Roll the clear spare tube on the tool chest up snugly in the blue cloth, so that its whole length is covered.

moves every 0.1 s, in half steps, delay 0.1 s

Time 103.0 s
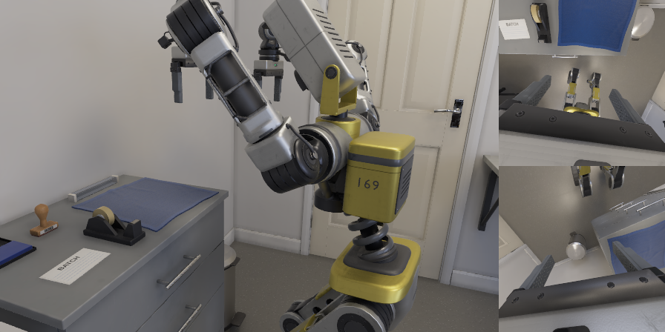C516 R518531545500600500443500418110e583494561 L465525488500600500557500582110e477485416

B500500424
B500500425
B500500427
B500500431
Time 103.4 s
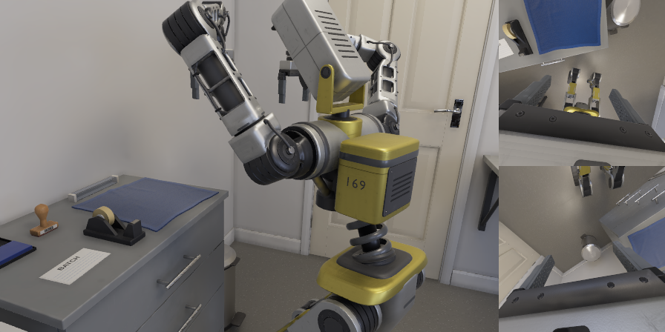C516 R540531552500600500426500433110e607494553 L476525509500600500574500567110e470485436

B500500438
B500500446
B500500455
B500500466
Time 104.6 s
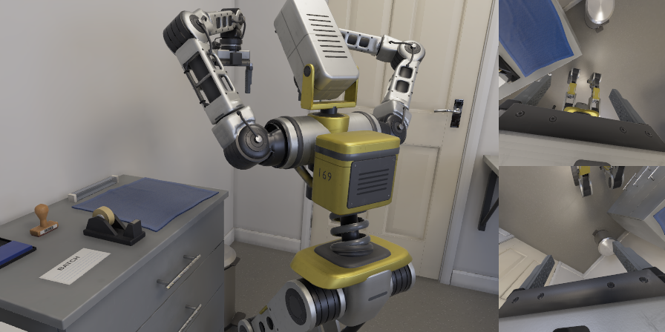C516 R556531569500600500412500452110e625494549 L484525542500600500588500548110e462485472

B550500500
B540500500
B527500500
B512500500
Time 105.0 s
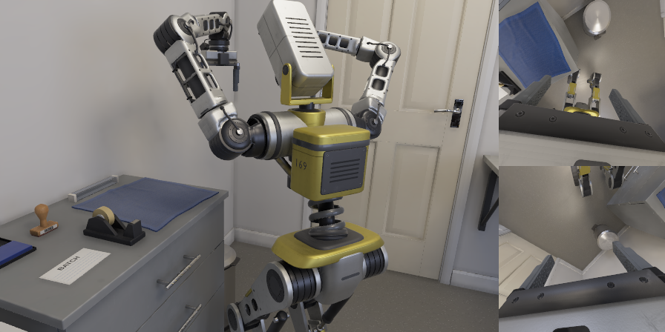C516 R546531587500600500412500452110e614494568 L474525560500600500588500548110e452485492

B501500506
B498500518
B499500532
R496502502 B500500544
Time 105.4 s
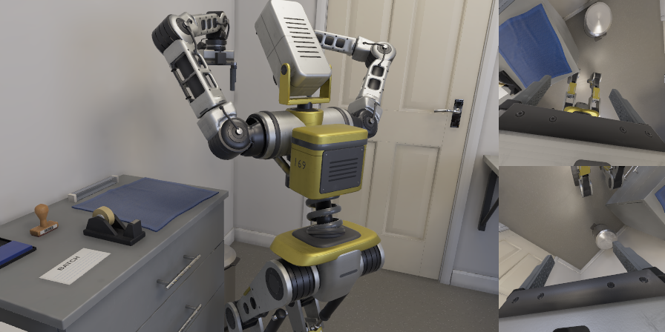C516 R542531588500600500414500449110e611494572 L471524558500600500586500551110e450485492

L497500499 B500500555
B500500563
R497498499 B501500569
B501500573
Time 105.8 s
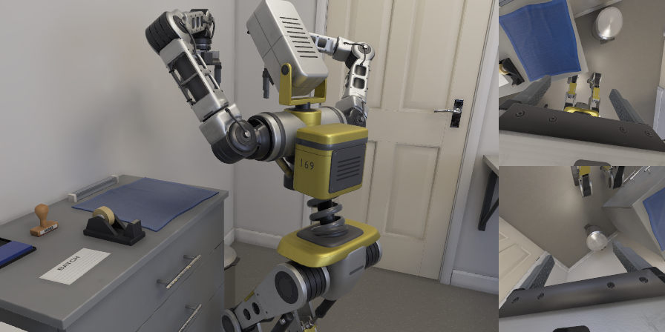C516 R524531586500600500424500435110e596494582 L459524544500600500576500565110e451485477

B500500574
L499500498 B500500571
B500500566
B500500559
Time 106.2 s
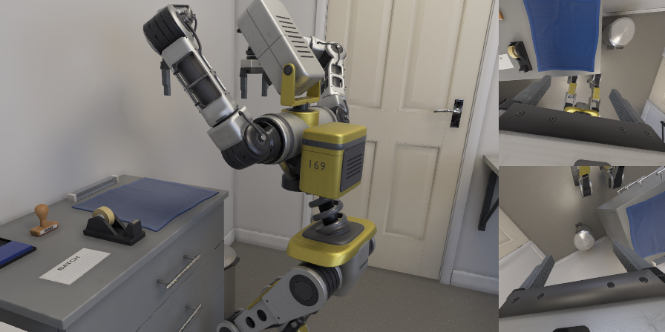C516 R502531580500600500440500420110e574494592 L448524525500600500560500580110e455485457

B500500549
B500500537
L501500502 B500500525
R503500501 L502500504 B500500511
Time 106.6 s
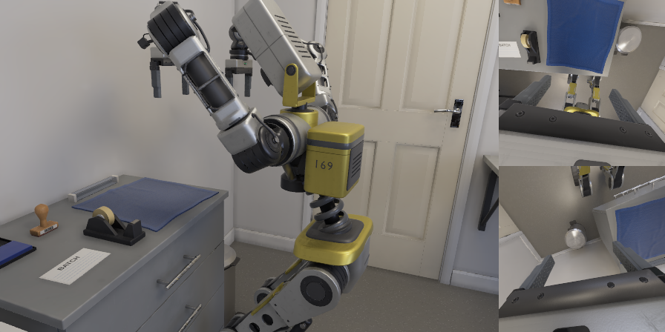C516 R490531573500600500452500412110e557494595 L444524511500600500548500588110e461485444

R504500503
hold
hold
hold
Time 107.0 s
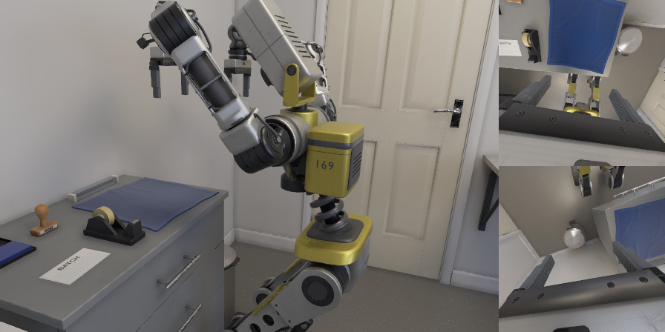C516 R489531573500600500453500412110e556494596 L444524511500600500547500588110e462485443

hold
hold
R497508493498506501497 L487508502503492501497
R493520486495514503490 L473518504503480501489
R488536475491524504500e493516514 L452534507505466502500
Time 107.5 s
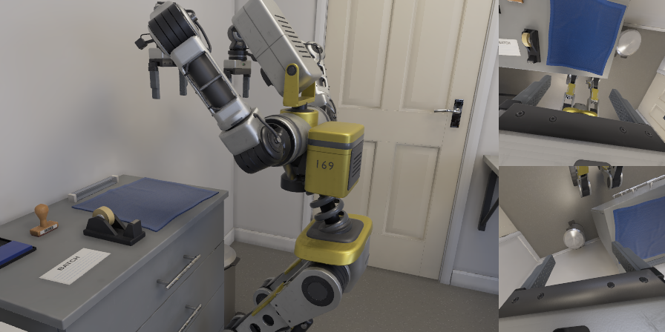C516 R489532572499600499450499413100e555494596 L442526511500600501543499590110e462486442

R483548464487534506492e491520518 L434548511509452505481
R479556459486540507500e490518516 L424556512511444504500e466528498
R479558455486544507492e488522517 L419558512511442504487e459536502
R479560455484544508500 L417560513512442506500e465532506
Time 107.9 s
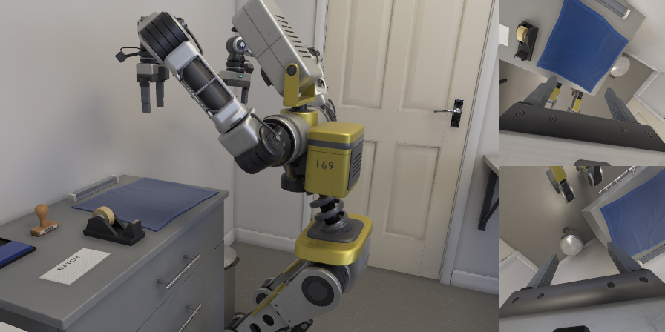C516 R485543564494599491429489430084e554498599 L428536513496600507508494600083e457489443

R478558457484542508492 L420560513512442506491e466534507
R478558457484542508500 L422560513512444506500e466536512
R477560456484544508492 L419562512511444504492e464542513
R478558457484544508500 L419564512511444504500e467542518
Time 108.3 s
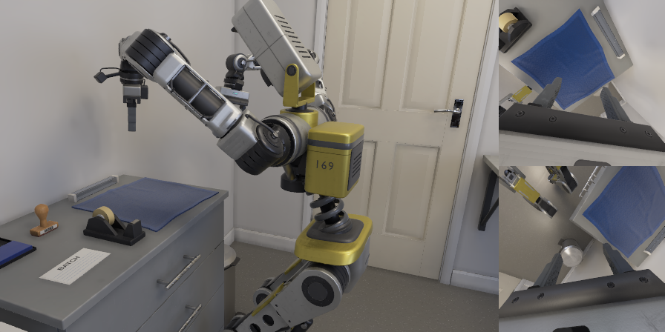C516 R480557554484597483412478459068e552500601 L410550516488599511465485593066e449497445

R478556457486542507492 L421566511511446504492e467546520
R476558458486542507500e472494491 L422568513510446506500e470546525
R476558458484544508492e464500495 L422572513510448506494e473548533
R477558460484544508500e459498488 L424574512509450505500e475552536
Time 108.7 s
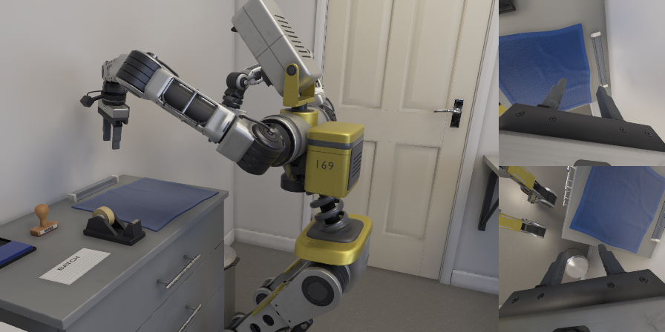C516 R475570545472594479405470492052e547498599 L392565518480597512431478569052e442507449

R477556460484544508493e453494480 L426578511509452505495e476564538
R478554462486540507500e450492475 L432578510508458503500
R482550467487536506496e447498476 L441576510506466504500
R485540474489530505500e452510487 L454566511504478503500
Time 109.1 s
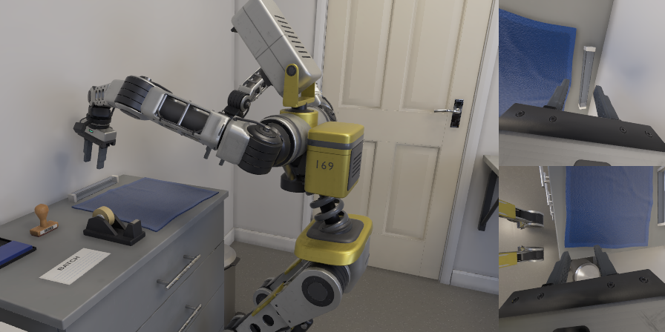C516 R470582536461590479409466525041e536497595 L377582521475596510413473540047e436521458

R488530479489524505500e461518496 L469556508504486503500
R491520486493518503500e472514498 L480540505
R496510491496510502500e483508497 L490524502501498502497
R497504495498504501500 L496510502500500500497
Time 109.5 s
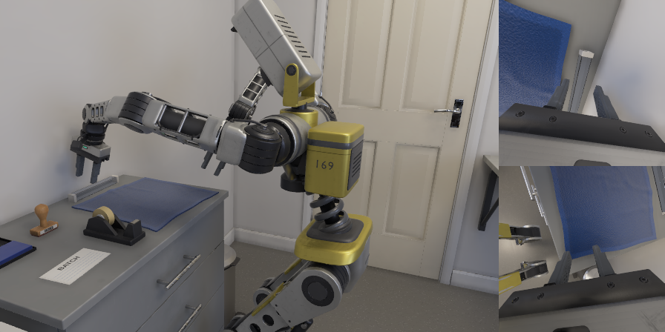C516 R468588532455587481415466541041e527500593 L370593522472596509410471531047e435530465

hold
hold
hold
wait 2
L495514504500498500500
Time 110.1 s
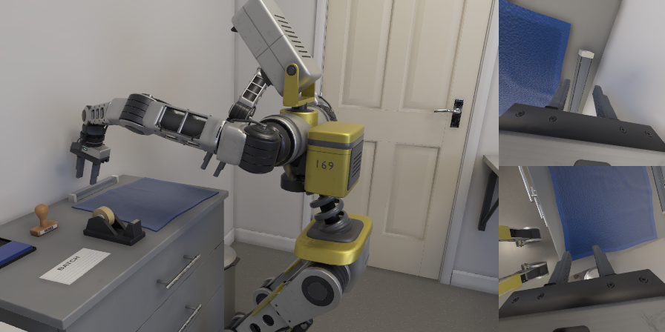C516 R468588532455587480416466542041e526501592 L370594522472596509410471531044e435531466

L492530506
L488544508500496500500
L486544507501496502500
L492536506
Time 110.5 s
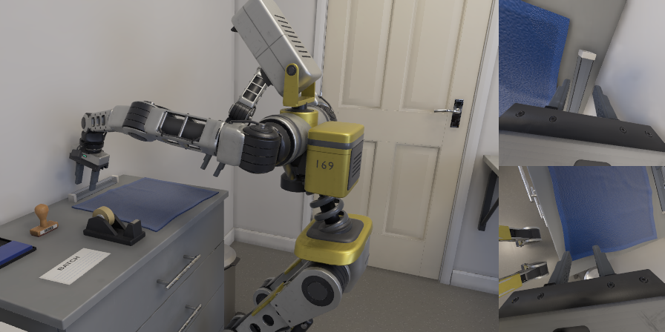C516 R468588532455587480416466542041e526500592 L368601523472596509409471529044e435536469

L495522504500498500497
L496512502500498500497
L498508501
hold
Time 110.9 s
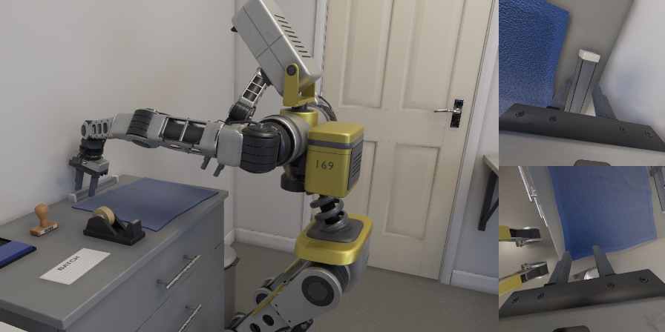C516 R468588532455587480416466542041e526500592 L367605524472596509409471528041e436541472

hold
L500502500500500500494
L500504500
hold
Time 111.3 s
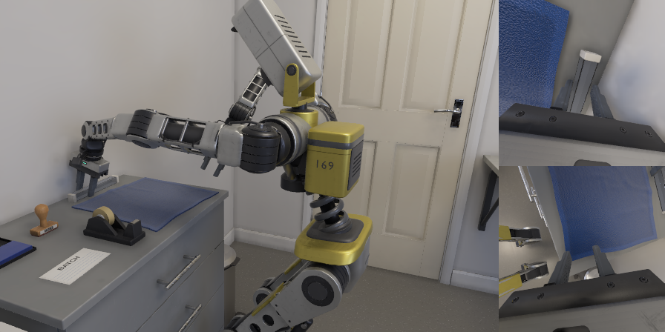C516 R468588532455587480416466542041e526501592 L367605524472596509409470528035e436541472

L500502500500500500486
hold
hold
hold
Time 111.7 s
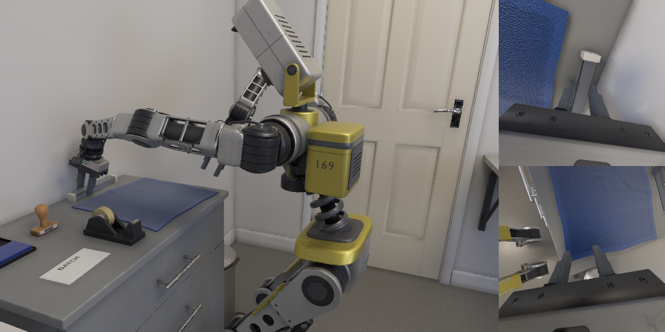C516 R468588532455587480416466542041e526500592 L367605524471595509409470528026e436541472

L500508500500500500492
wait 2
L505492497
L515476495
L534460488499502498500e490450447
L553450481500504500500e489440426
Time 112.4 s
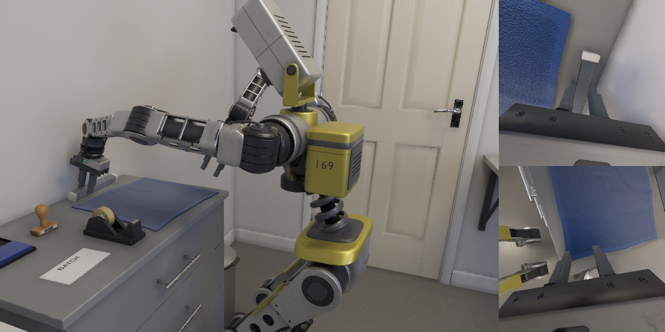C516 R468588532455587480416466542041e526501592 L368603523472595509409470528024e435538469

L568452475500504500500e496436418
L584466467500506500500e504436419
L597478463500508500506
L608488458501508497500e508466414
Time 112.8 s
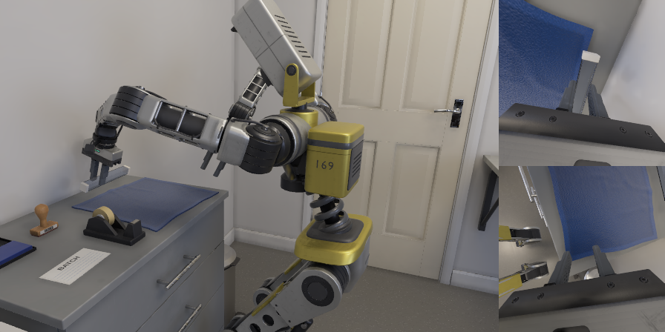C516 R468588532455587480416466542041e526500592 L383593518471595510410470532023e434524452

L612496456501508497500e508482419
L612504456499510498500e512484432
L610512457499510498500e516484444
L602522458499508498500e511496453
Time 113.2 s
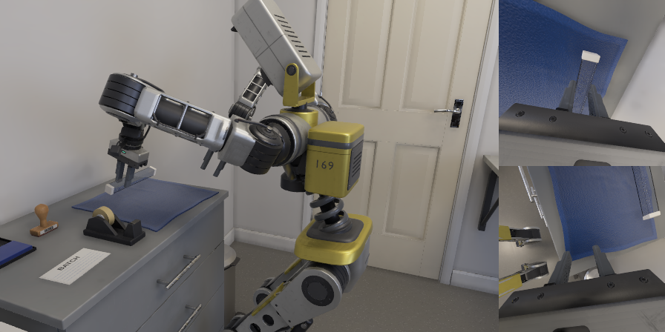C516 R468588532455587480416466542041e526500592 L407592509472595512412470538023e437518435

L588532465499506498500e500520462
L565538474499504498500e494528478
L544540481
L524532491500502500500
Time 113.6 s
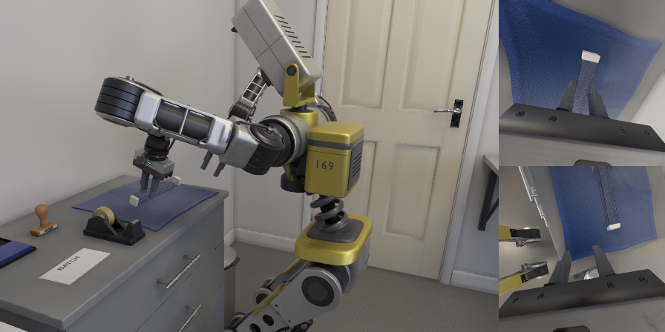C516 R468588532455587480416466542041e526500592 L426598501473595513414470542023e437520427

L511522495
L504510498
hold
hold
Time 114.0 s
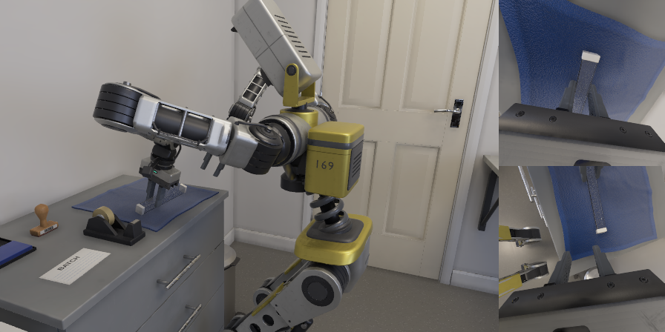C516 R468588532455587480416466542041e526500592 L429603500473595514415470543023e437522427

L502502499500500500521
hold
hold
hold
R500502500502502499500 L500496500499500498500
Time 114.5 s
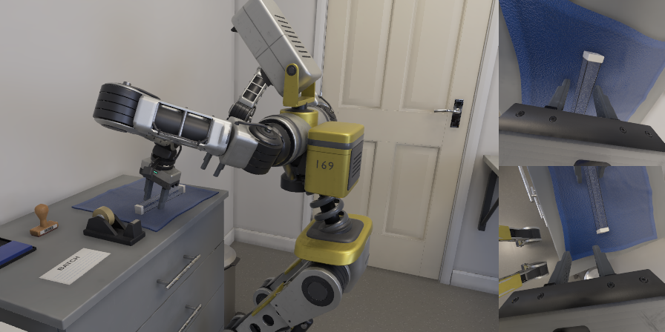C516 R468588532455587480416466542041e526500592 L430603500473595514415470543044e437522426

R500508496505502491500 L506482495497500495500
R499514489508502483500 L516468486495500494500
R499524483510504475500 L528460467492500488500
R499532479513506472500 L539464446492500484497
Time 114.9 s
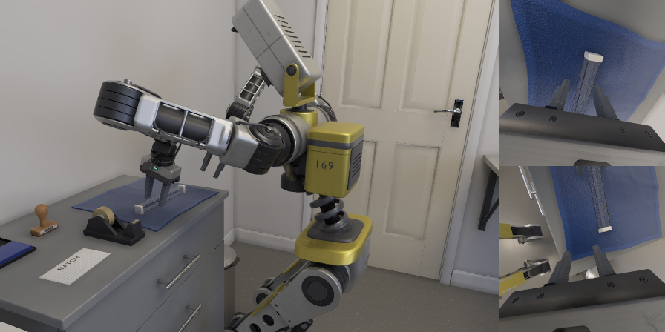C516 R468590531460590484414470542041e523499589 L431600498476596512414474543044e438521425

R500536476514506469500 L541482432492500484500
R500538478515506471500 L539504428492500484500
R501540479512504474500 L535524433491500486500
R500538482510504480500 L528538442493500490500e512544450
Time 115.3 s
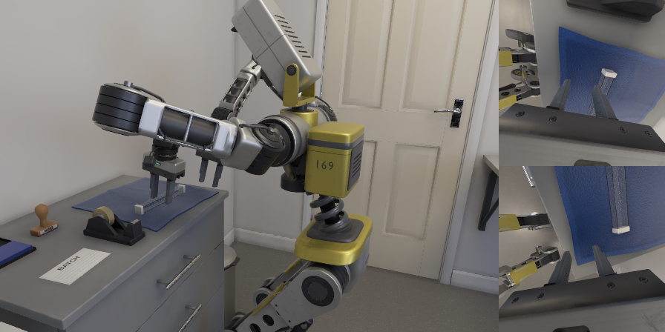C516 R467598526481598495411485544041e509502579 L440596485488599506411486544041e442522412

R499534489509502487500 L518542463497500493500e505546469
R497528493507502492500 L508540481497500495500e499538483
R498520496505502496500 L505530491
R499510498 L501518497
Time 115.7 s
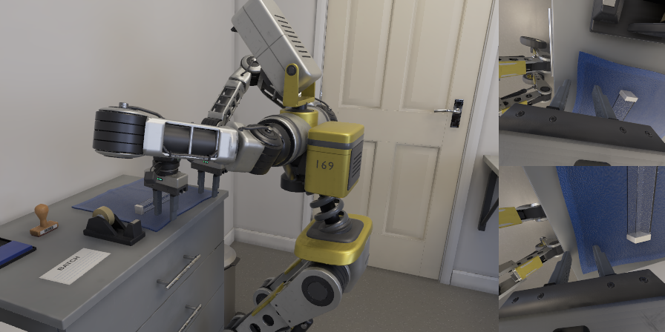C516 R467605523493600502411493545041e501508572 L444604476494600503411493545041e444531404

R500504500 L500508500
hold
hold
hold
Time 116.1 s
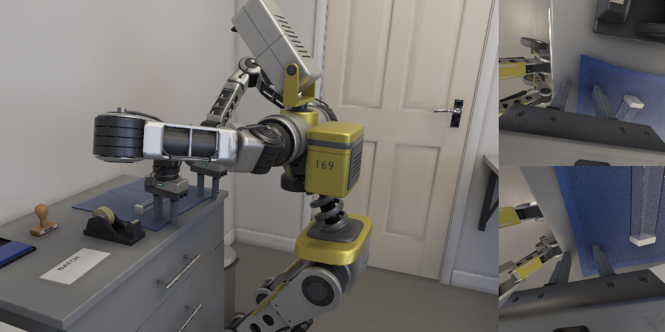C516 R467607523494600503411493545041e500508571 L444607475494600503411494545041e444532405

R499502498 L500502500
R499504498 L498504501501500502500
R501506497
R499508498500500500487 L497504499500500500487
R497508499 L496504500
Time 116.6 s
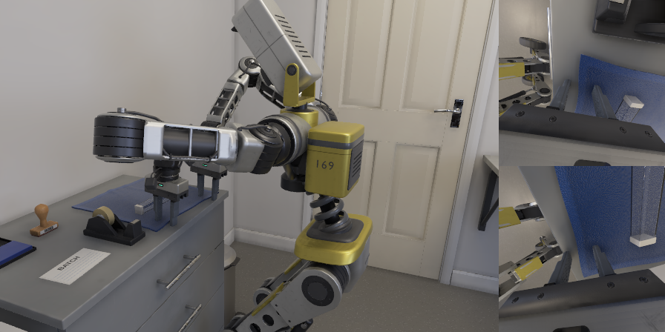C516 R467607523494600503411493545037e500508570 L444607476493600503411493545041e444532405

R489506505500500500486 L491504504500500500479
R487506506 L489504505
R490506507500500500492 L489504505500500500492
R488506508500500500492 L489504505500500500492
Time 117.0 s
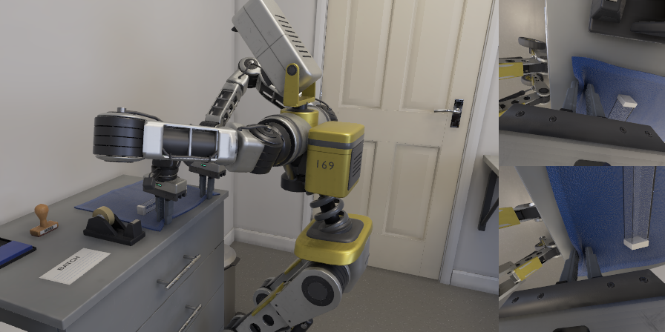C516 R466607523493600503411493545007e499509571 L442607476493600503411492545008e443532405

R490506507 L491506504
R492506506 L491506504
R495506504 L493506503
R497506504
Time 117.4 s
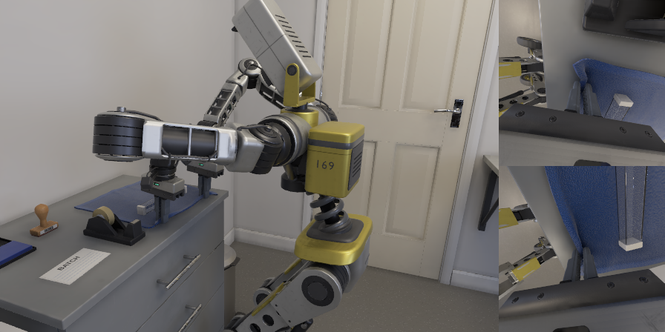C516 R464607524493600503411493545007e499510571 L441607477493600503411492545008e443532406

hold
hold
R497496504 L496494500499500498500
R494484505501500497500 L493482503498498496500
R487470506497500495500 L486470507497498495500
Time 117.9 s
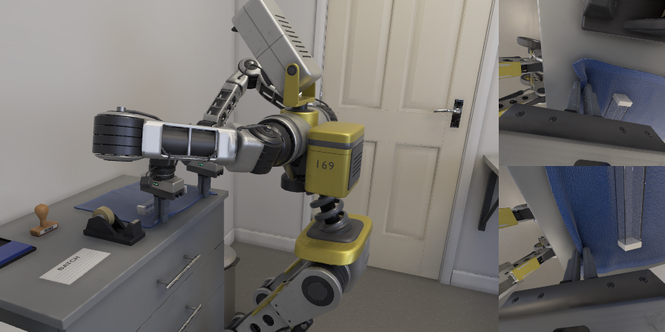C516 R464606524493600503411493545007e500510572 L441606477494600503411493545007e443532406

R482458509497500493500 L482462509497500493495
R473456513495500489500 L475456512495500489500
R466458516493500486500 L467456515493500486500
R459464521491500482500 L459462521491500482500
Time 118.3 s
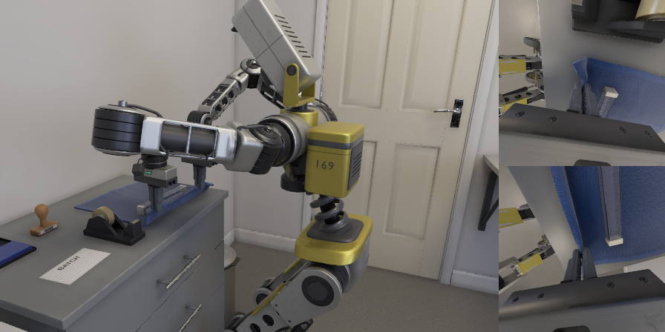C516 R460598526499600501411499545006e501510575 L436598479499600500410499544004e442529408

R454472524491500480500 L454472524491500480500
R452486525490500478500 L453486522488500479500
R455498521490500478500 L455498521489500481500
R458512520491500480500 L460512519491500480500e480504560
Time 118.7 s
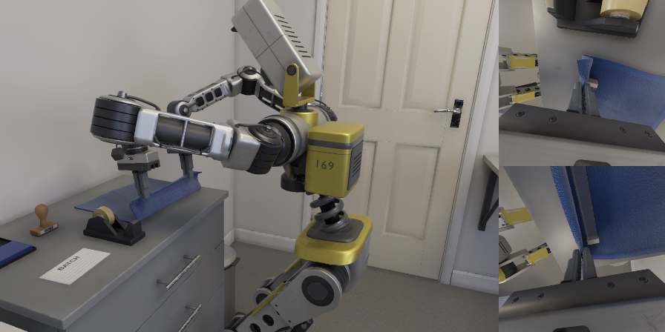C516 R450592531514599493412516544006e498517576 L427592484514599493411516544004e438527419

R462522518491500482495 L464522517491500480500
R470530516492500484500 L469528515492500484500
R476532514494500487510 L476530511494500487511
R482520509 L484520508
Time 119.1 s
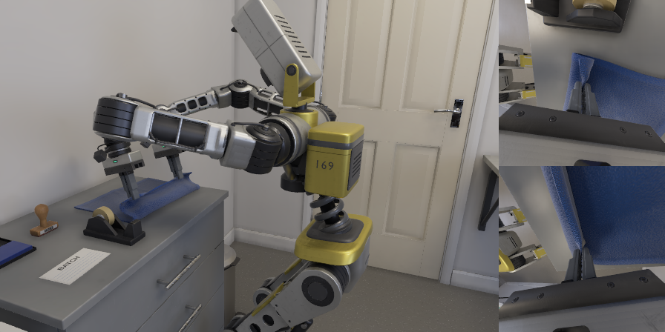C516 R442596535529595486415532542004e491529571 L419596488528595486415532542004e434529432

R487508506500500500524 L487508506497500499516
R489500505502500504500 L489502505502500504500
R489498505503500507509 L489498505504500509510
R491488504506500513500 L491488504506500513500
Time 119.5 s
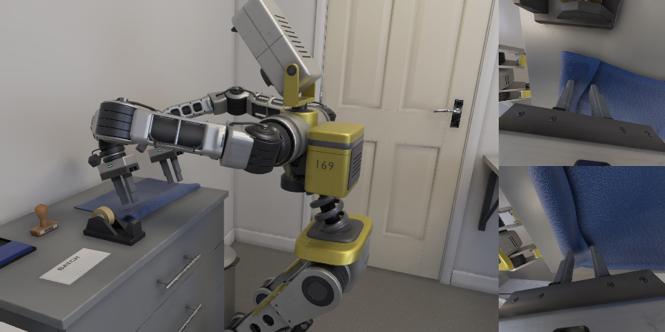C516 R439599537530594485416534542031e489533568 L416599489531594485416534542030e433531436

R495478503507500519510 L497478504509500514509
R504472494504500531500 L509476505517498512500
R515470484498502543500e552428557 L517476508527496510500
R520470477495500551506 L524480509531496505505
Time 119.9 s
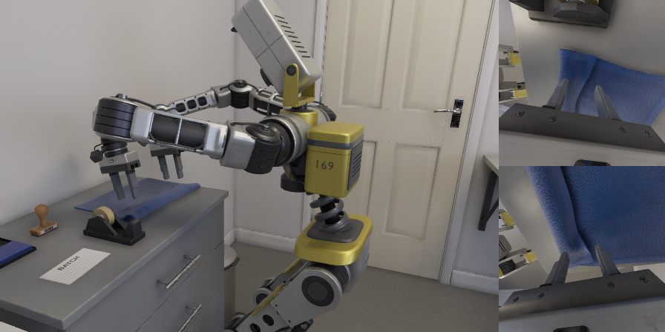C516 R438595537515598489412519543050e493525573 L415595490522597493413523543049e434529430

R520480468494498558500 L529488510537496503500
R521488459492496562500 L532498511540496501500
R522494457492494559500 L533504509538496500500
R519500460494494552500e534434473 L528508509532498498500
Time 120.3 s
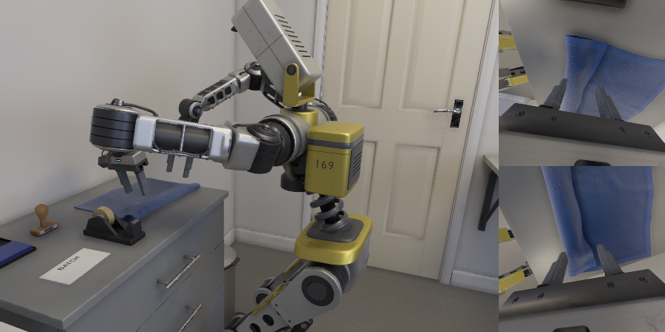C516 R442590530473595485411481542056e506510583 L421592493518596520411508545054e438531415

R514504469492494535500 L520508506523498498500
R510502480493496519500 L512506503513498498500
R505502491497498508500
R501502497499500503500 L501502502502500499500
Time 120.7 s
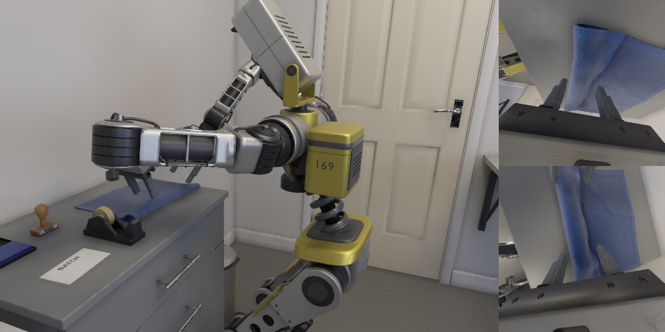C516 R445590524448583480418459540056e511501579 L426594494518591537410500544054e442536406

hold
hold
L507514506e498494505
L514532511500502500500
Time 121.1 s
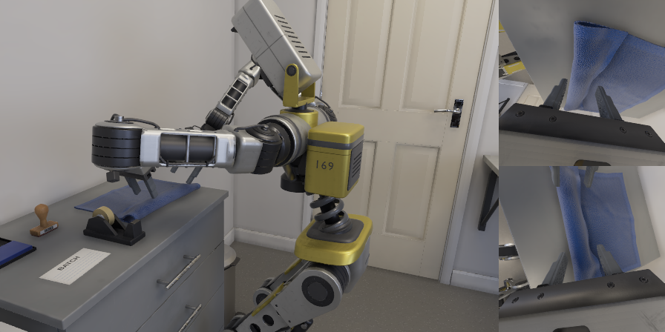C516 R445590523447582479419458540056e511502580 L426594494519591538410500544054e442536406

L514538516
L511540515
L508532512
L504522509500500500470
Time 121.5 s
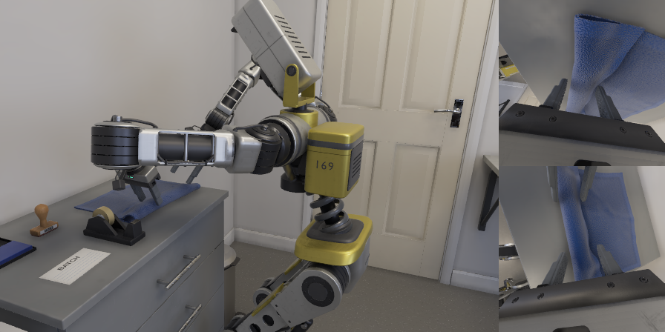C516 R445590523447582479419458540056e511502580 L429601497519591538410500545054e440537409

hold
L501502502
hold
R502500499501500502506 L500500500499500498500
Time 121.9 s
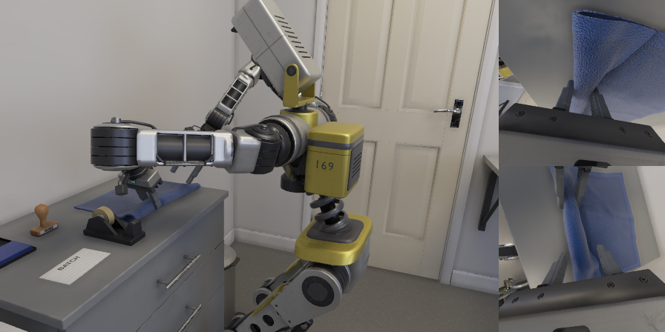C516 R445590523447582479419458540056e511502580 L430604498519591538410500545030e439538410

R506494499507498510500 L500492500496500491500
R513490498511498519500 L500482500488500479490
R507496497514500529500 L502474499480500463500
R497508495515500533497e472534507 L502470499473500448500
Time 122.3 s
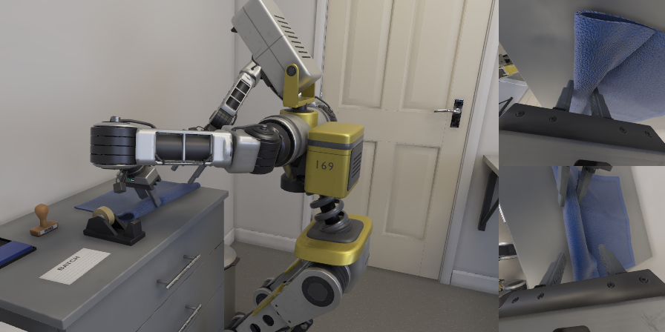C516 R447589523441579482422450537062e511502581 L430602498526590534411509544029e438537413

R483516492511500528500e464538495 L502472499471500439500
R473522490507500519500e464540490 L504478498469500435500
R469526495504500509500 L503484501473500442500
R472524498504500503465 L503490501479500455500
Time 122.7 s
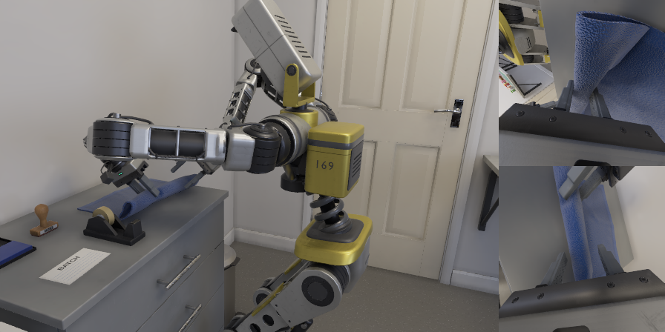C516 R444592522427567489434433533059e504510580 L430597498564576516425555537029e432539430

R484514499 L502494499488500475500
R495504498
hold
R499500498498498496492 L502500499503502501529
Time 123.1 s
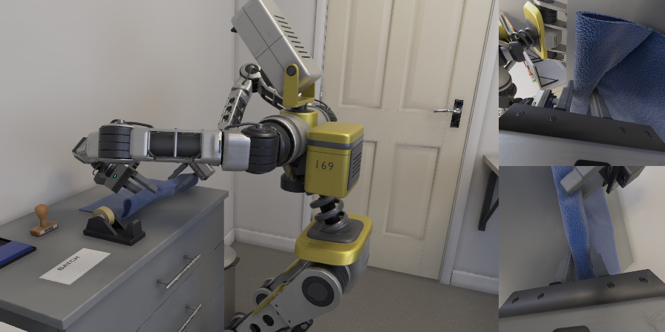C516 R440595521426566490434432532029e502514579 L430595498578562509439573529029e431543439

R498502501493498486500 L502500499509502514500
R500502500488500475500e514468493 L500500500515500526533
R502498499485500472500e516454477 L498500501514500529500
R502498499485500474500 L498502501513500527500
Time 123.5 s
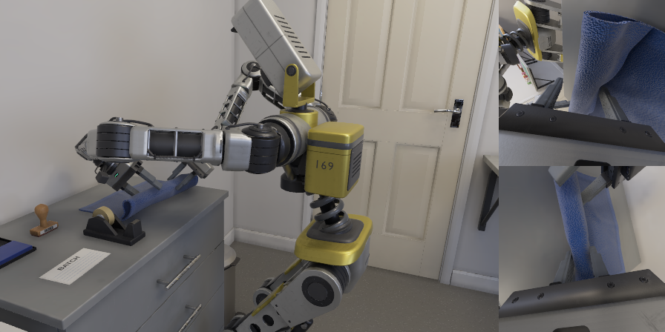C516 R440596521433573486428440535029e503510579 L431595498572569512432565534070e431541434

R502500499488500475500 L498502501512500525500
R502500499489500476500 L499500498513500523500
R500498500490502478500e503486488 L499500498513500523500
R497498499486502476500e497528535 L498500501513500527504
